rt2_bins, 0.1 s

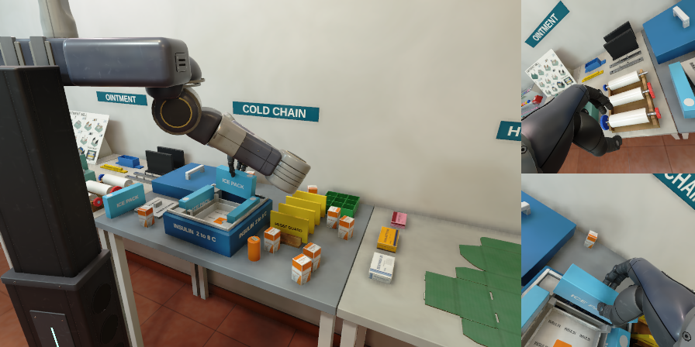R 465 -253 181, 5 11 -99, 93 -38 1, 27, tips 15 27 124, 23 69 125, 5 69 125, -10 43 56, -22 42 51. L 383 389 252, 0 0 -100, -100 0 0, 48, tips 15 -15 124, 23 -78 125, 6 -78 125, -10 -40 66, -21 -39 60. Base. Camera -575 -487 589, 92 13 -36, 13 -99 0

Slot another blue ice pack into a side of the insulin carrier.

0 129 127 124 128 128 128 222 128 128 128 128 128 128 128 128 128 128 128 128 128 128 128 128 128 128 128 128 128 127 128 128 128 128 128 128 128 128 128 128 128 128 128 128 128 128 128 128
